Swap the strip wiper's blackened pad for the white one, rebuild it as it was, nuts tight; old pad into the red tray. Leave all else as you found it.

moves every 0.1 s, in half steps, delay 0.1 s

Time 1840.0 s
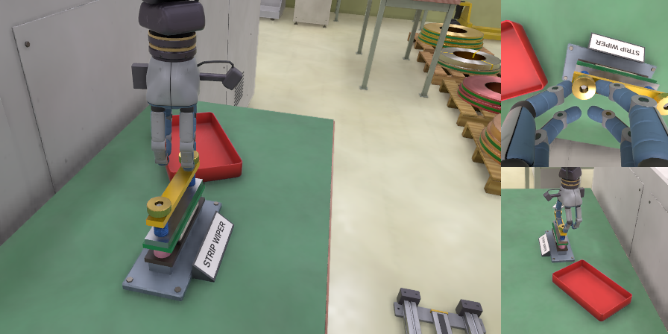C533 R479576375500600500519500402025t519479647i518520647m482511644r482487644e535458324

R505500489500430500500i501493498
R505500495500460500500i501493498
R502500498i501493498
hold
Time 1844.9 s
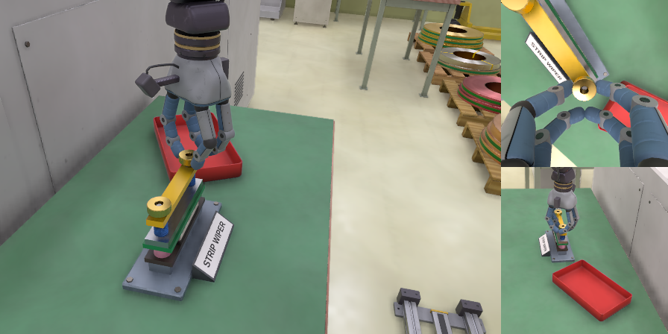C533 R485576379500600500415500553023t519481646i518520646m482507642r482493643e538457325

R485498508502384500500t499508497i500488496r500499500
R484500504502384500500t499508497
R482500500502384502500i501489496m500501500r500499500
R482500498502384502500i501489497
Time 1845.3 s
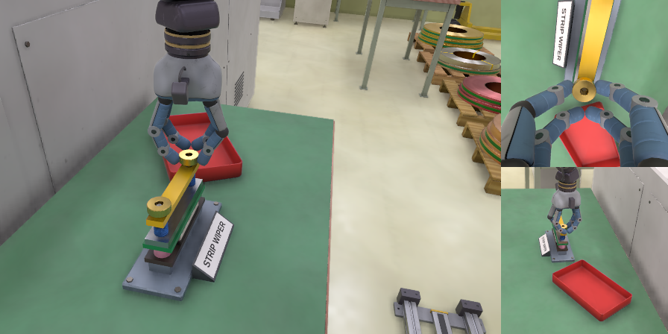C533 R482576380500600500403500476024t519480646i518520646m482508643r482492643e537458326

R485500492500384500500t499509497i501488496m500500499
R485500490502384500500t499510496i501487495m500498499r500502499
R488500485502382500500t499510497i501487496
R492498485502382500500t499512496i501485495m500497499r500503499
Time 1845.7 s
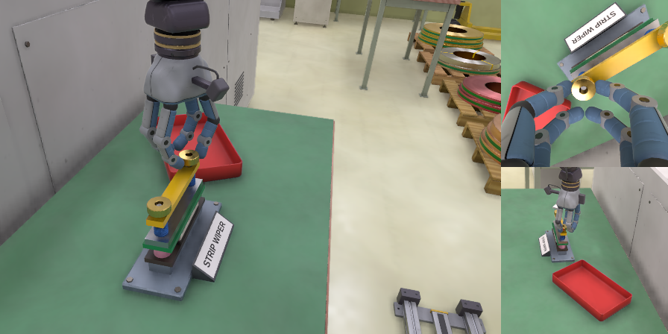C533 R480576378500600500451500413024t519479646i518519646m482508642r482492642e535458325

R492498485500384500500i501485495m500497499r500503499
R498500482500384500500t499511496i501486495m500499500r500501500
R500500482500388502500i501485495m500498500r500502500
R502500486500406500500t499509497i501488496m500501501r500499501
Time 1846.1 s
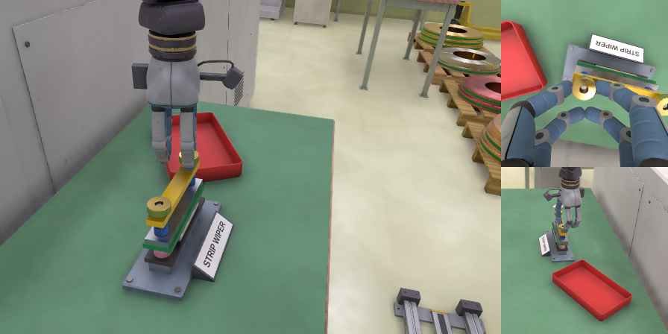C533 R479576375500600500519500402024t519480646i518520646m482507642r482493642e535458324

R505500489500430500500t500510497i501487496r500501500
R501500494500460500500i502487495m500499499
Ri502487496m500500499
R500500500500496500500i502489496r500499500
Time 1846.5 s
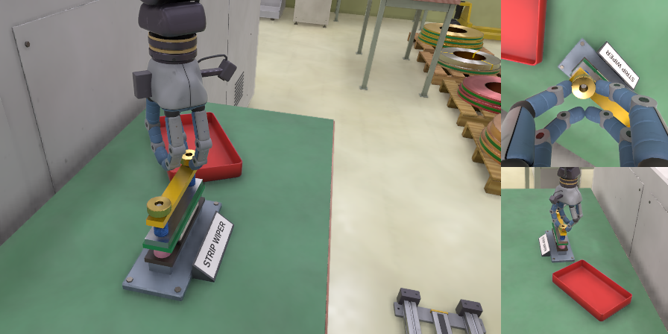C533 R480576373500600500558500418024t519479647i518520646m482507642r482493643e536457322

Rt499509497i502490497m500502501
Rt499508497i502490497r500498500
R500500500500502500500t499506498i501492498
R500500500500506500500t500502499i501497499m500500499r500501500
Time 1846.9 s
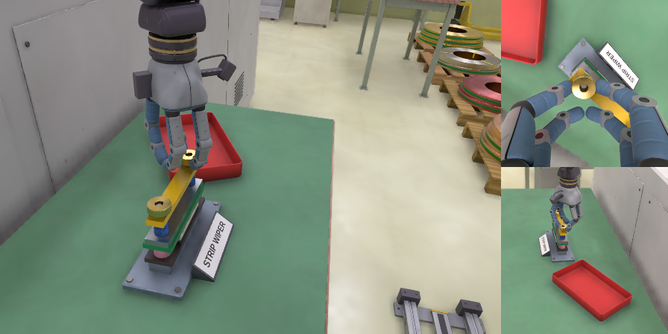C533 R480576373500600500558500418024t519480646i518520646m482509643r482492643e536457322

R500500502500512500500t501500500i500501500m500499499r500501500
R498500504500526500500t500499500m500500499r500501500
R497500506500546500500i500501500m500501500r500499500
R497500510500574500500t500499500i500501500m500502500r500498500
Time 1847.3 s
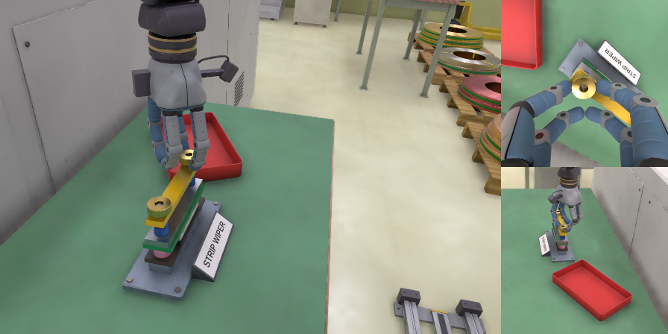C533 R479576374500600500542500409028t519477647i518522647m482509642r482492643e536457323

R498500514500598500500t500497500i500503500m500504501r500496501
R500500516498612500500t500493500i500506500m500511502r500489502
R502500518498616500500i500506500m500514503r500485503
R506502517498616500500t500497500i500504500m500514503r500485503
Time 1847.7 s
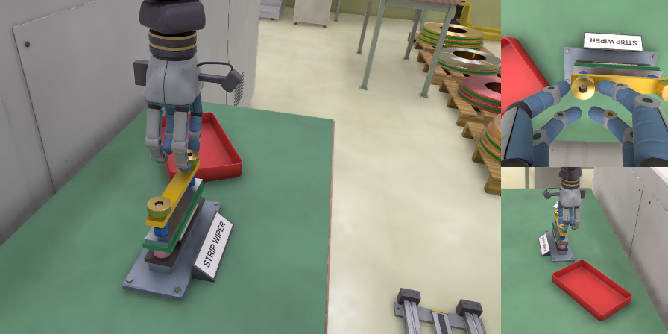C533 R479576377500600500480500402036t519473647i518525647m482515643r482486644e535458324

R510502515500616500500
R514500513500616498500m500506502r500494501
R515500510498616498500
R515500506498616500500
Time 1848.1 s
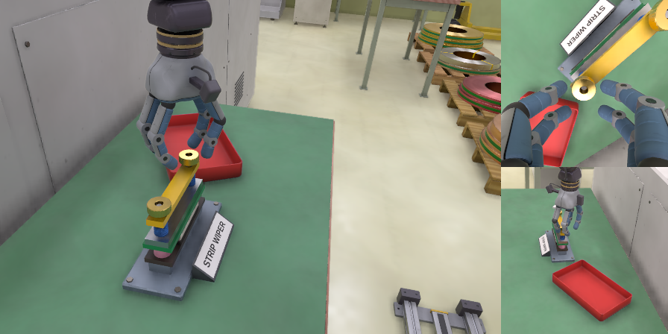C533 R482576380500600500410500456041t519471647i518528647m482527647r482473646e536458326

R516500502500616500500
R518500500500616500500
R518502498500616500500
R515500494498616500500
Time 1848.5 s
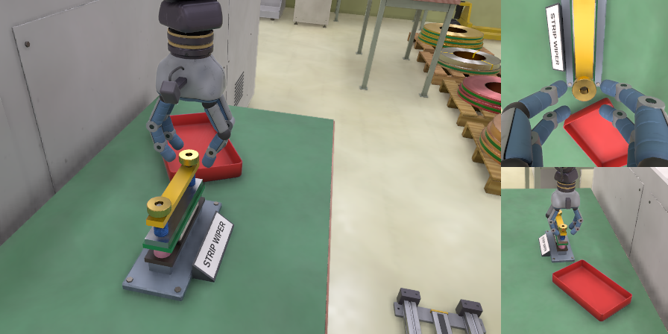C533 R485576380500600500403500526041t519471647i518528647m482527647r482473646e538457325

R513500488498616500500
R511500487498616500500
R508500485500616500500
R506500483500616498500
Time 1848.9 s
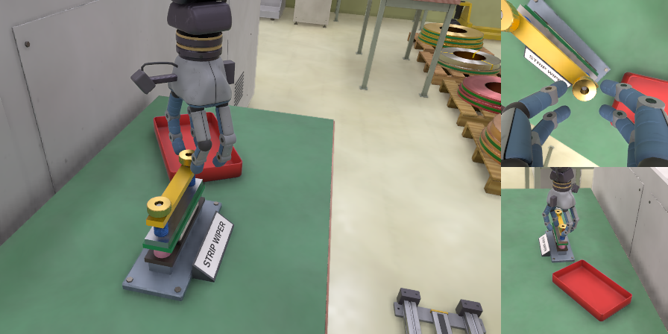C533 R487576377500600500462500592041t519471647i518528647m482527647r482473646e540456324

R504500481498616498500
R498500482498616500500
R496500484500616500500
R492500485500616500500
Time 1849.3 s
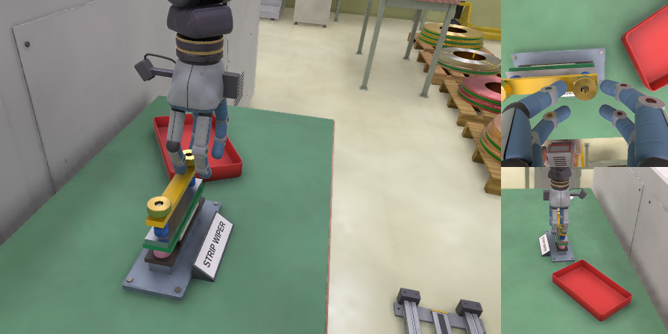C533 R487576374500600500531500595041t519471647i518528647m482527647r482473646e540455322

R488500487498616500500
R484500488498616500500
R485500492498616500500
R483500496500616500500
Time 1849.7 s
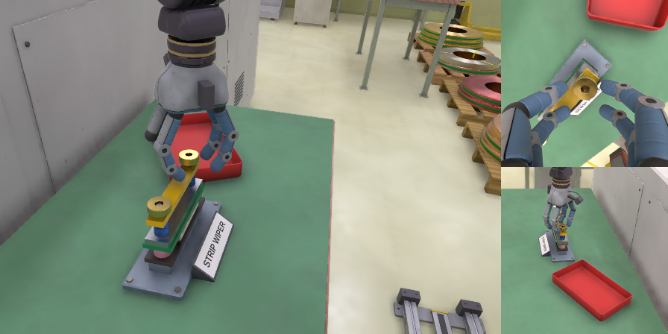C533 R485576371500600500594500533041t519471647i518528647m482527647r482473646e539455321

R482500500500616500500
R482502502498616498500
R484500504498608500500
R490500503500570500500
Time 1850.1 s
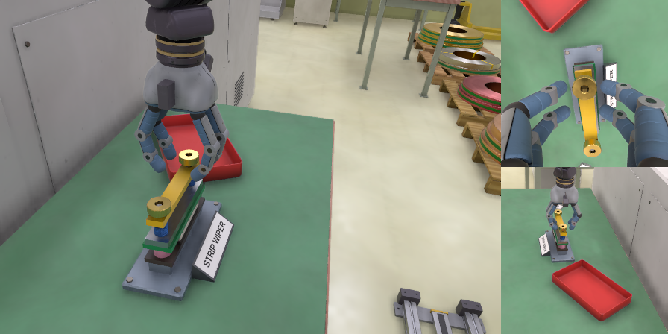C533 R482576372500600500593500464041t519471647i518528647m482527647r482473646e537456321

R496500500500530500500
hold
hold
Rt500502500i500498500m500498500r500501500
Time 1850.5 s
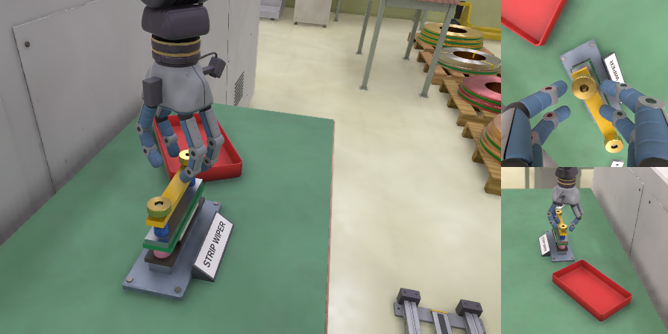C533 R481576372500600500583500444040t519471647i518528647m482527647r482473646e537456322

Rt500506500i500495500m500495500r500505500
Rm500495500
Rt500506500i500495500m500495500r500505500
Rt500506500i500494500m500495500r500505500
Rm500495500r500505500
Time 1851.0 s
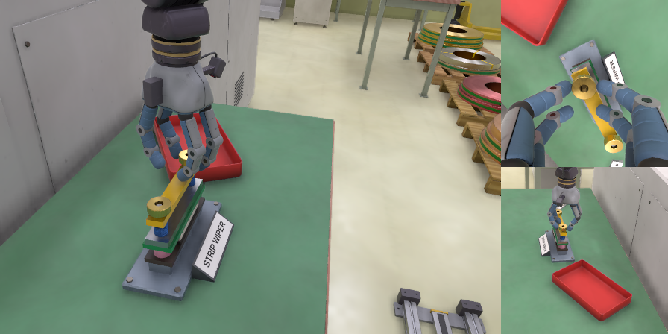C533 R481576372500600500583500445028t519478647i518522647m482522647r482478646e537456322

Rt499503499i500496499m500496499r500503499
Rt499507497i500490496m500491497r500508497
R500500500500498500500t500511495i500484494m500487494r500513495
R502500500500490500500i500484494m500488495
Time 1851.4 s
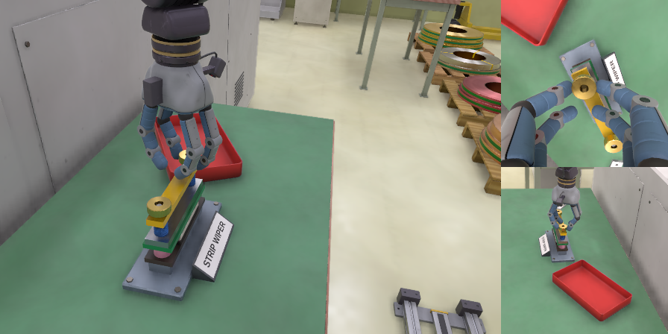C533 R481577372500600500583500445025t518479647i518521647m482515645r482484645e537456322

R504498498500478500500t500513496i500482494m500490497r500510497
R506498497500460500500m500495499
R510498497502440500500r500503499
R514498498502414500500t500511496i500485495m500499500r500501500
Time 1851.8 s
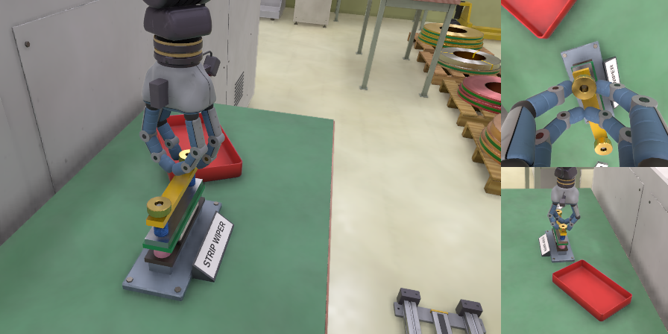C533 R482576372500600500595500468024t519480647i518520646m482506642r482493642e537456321

R516500498502394500500t500509497i500488496m500502501r500498501
R516500502500384500500t499507498i500491497m500505502r500495502
R516500502500380500500t499506498i500493498m500506502r500494502
R515500510500380500500t499504498i500494498m500507502r500493502
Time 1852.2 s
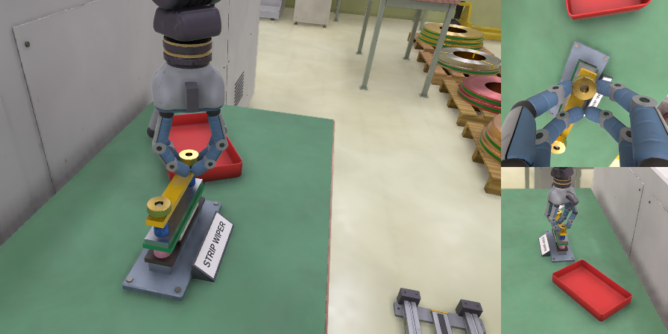C533 R485576372500600500594500534025t519480647i518521647m482509643r482490643e539455321

R513500511502380500500
R510500515502382502500t499504499
R508498515500382500500i500492498m500501500r500499500
R504500518500382500500t500506499i500491498m500498500r500502500
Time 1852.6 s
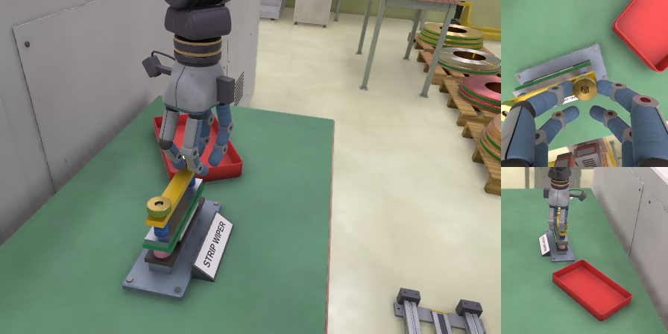C533 R488576375500600500529500596025t518480647i518522647m482514645r482485645e540455322

R500500518500380500500i500490497r500502499
R498500516502380500500t500507498i500490497m500497499r500503499
R494500517502382500500t500505498i500491497m500499499r500501499
R492500515502382500500i500492498m500501500r500499500
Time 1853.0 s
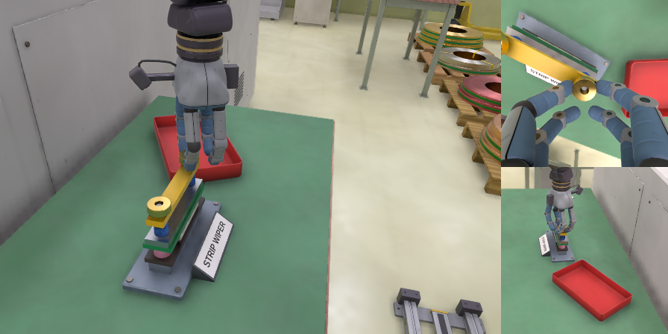C533 R487576378500600500449500586024t519480647i518521647m482512644r482487644e539456324

R489500513500382500500t499505498
R485500508500380500500i500494498m500502501r500498501
R483500506500380500500t499506498i500491497m500499500r500501500
R482498504502382500500m500499500r500501500
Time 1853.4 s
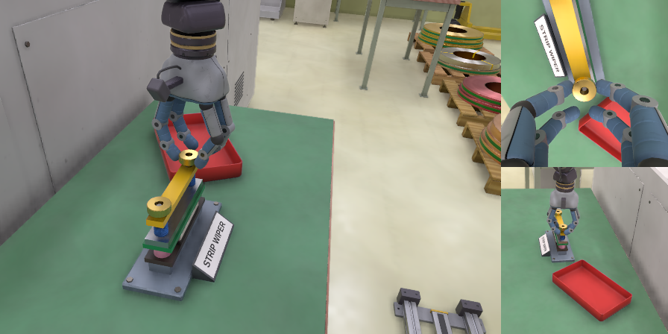C533 R484576380500600500402500520025t519480647i518521647m482513645r482486645e538458326

R482500500502382502500
R482500498502382502500t499508497i500491497m500498499r500502499
R483500492500382500500t500507498i500492498m500500499r500501500
R485498490500380500500m500499500
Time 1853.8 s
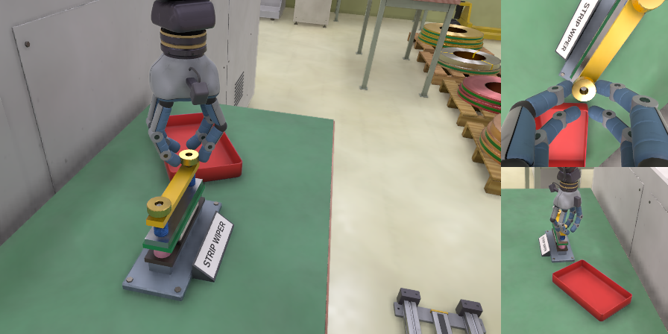C533 R481576379500600500418500442025t519479647i518520646m482511644r482487644e536458325

R486500485500380500500t500509497i500490497m500498499r500502499
R490500483502382502500t499507498i500492498m500500501r500499500
R492500483502382502500t499508498i500492498m500499500r500501500
R500500482502382500500t499509497i500490497m500499500r500502500
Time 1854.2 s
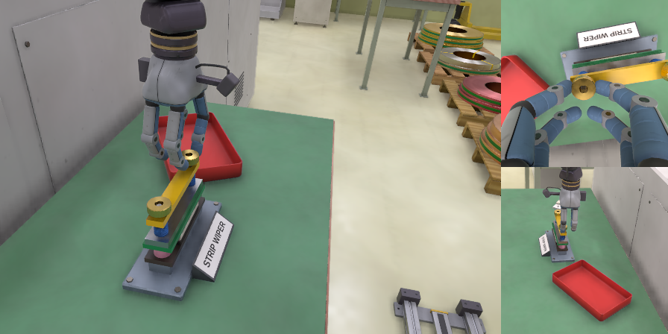C533 R479576377500600500477500403025t519479647i518520646m482511644r482488644e535458325

R500500482500384500500t499510497i500489497m500497499r500503499
R502500486500404500500t499508498i500491498m500500499r500501500
R505500489500428500500t499505498i500495498m500504501r500495501
R503500494500460500500t499506498i500494498
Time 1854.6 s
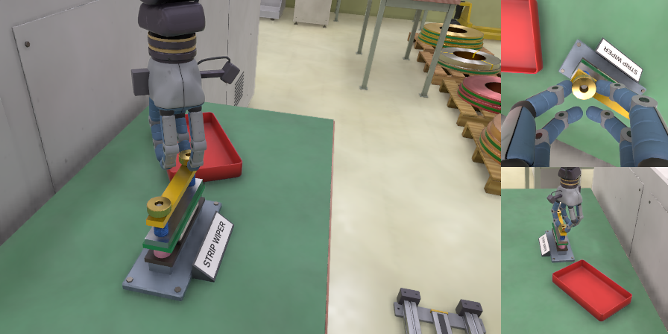C533 R479576374500600500548500412025t519480647i518521647m482510643r482490644e536457323

Rt500505498
Ri500495499m500502501
Rt500507498i500493498m500499500r500501500
Rt500505499i500495499
R500500500500506500500t500502500i500498500m500499500r500501500
R500500500500514500500t500499500i500501500m500501500r500499500
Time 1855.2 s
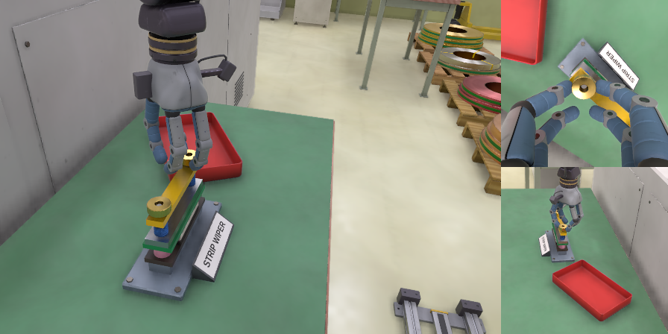C533 R480576373500600500558500418025t519479647i518520647m482513645r482485645e536457322

R498500502500528500500r500498500
R497500506500544500500t500499500i500501500m500502500r500497500
R497500512500572500500i500502500m500502500
R498500514500598500500t500497499i500503500m500504500r500496500
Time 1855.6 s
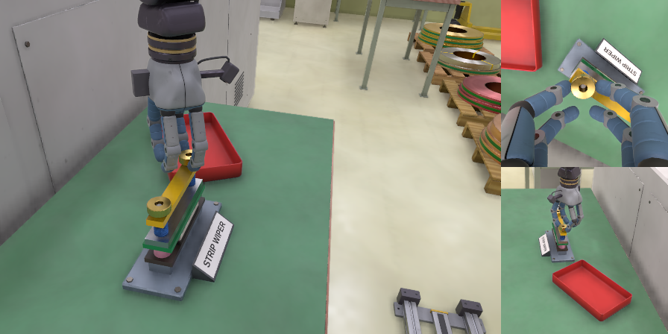C533 R479576374500600500537500407029t519477647i518522647m482514645r482484645e536457323

R500500516498610500500t500494499i500507500m500510501r500492501
R502500518498614500500i500505499m500511501r500491501
R506500517498614500500t500497500i500504500m500510501r500492502
R508500515500614498500m500506501
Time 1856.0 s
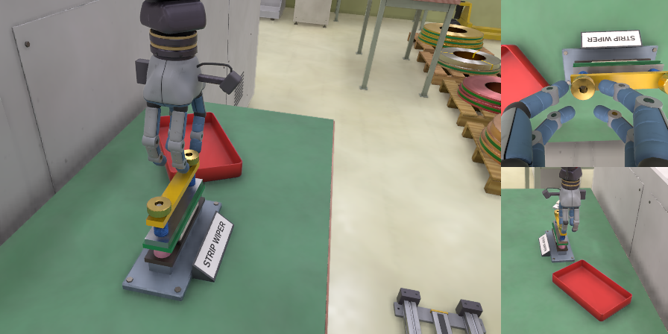C533 R479576378500600500461500408039t519472647i518527647m482523646r482476645e535458325

R512500513500612498500r500497501
R513500511500612500500
R517500506500614500500
R517500504498614500500
